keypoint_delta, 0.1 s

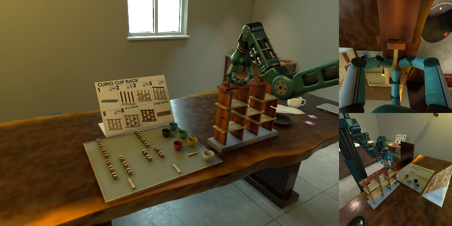R 311 287 1019, -7 100 -4, 2 -3 -100, 16, tips 0 -17 137, 15 8 137, -14 8 136. Base. Camera 605, 1 39 92, 100 -2 0

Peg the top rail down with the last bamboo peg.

R502500502503500510502500490t500492500i506504500m493504500 B500500500
